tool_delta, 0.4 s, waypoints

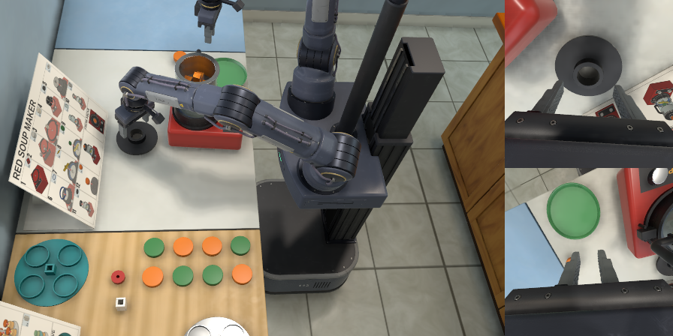R -37 1095 1205, 0 100 0, -21 0 -98, 27. L -249 1231 938, -13 98 12, -66 0 -75, 76. Base. Camera 2168, 7 83 55, 100 -9 0

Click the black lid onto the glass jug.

R500501500 L508498545 B500500500
